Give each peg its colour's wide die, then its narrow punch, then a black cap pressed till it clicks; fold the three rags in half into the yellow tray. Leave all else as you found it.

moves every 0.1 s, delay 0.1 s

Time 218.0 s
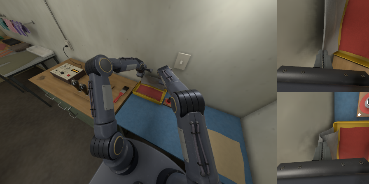C549 R556641403526582551463558427002e543571297 L513641425526582551462557427002e457560335

hold
hold
hold
hold
hold
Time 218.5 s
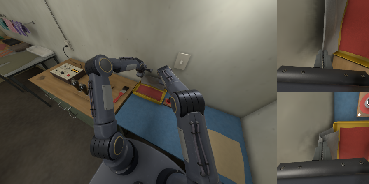C549 R556641403526582551463558427002e543571297 L513641425526582551462557427002e457560335

hold
hold
hold
hold
hold
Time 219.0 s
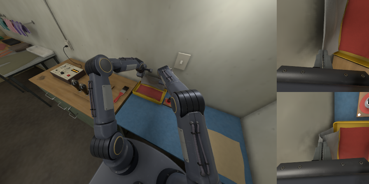C549 R556641403526582551463558427002e543571297 L513641425526582551462557427002e457560335

hold
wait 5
R500503498499500501500 L500503498499500501500
R499508497498501501500 L500508497498500501500
R498510495497501502500 L499510495497500502500
R497510493496500503500 L497510493496500502500
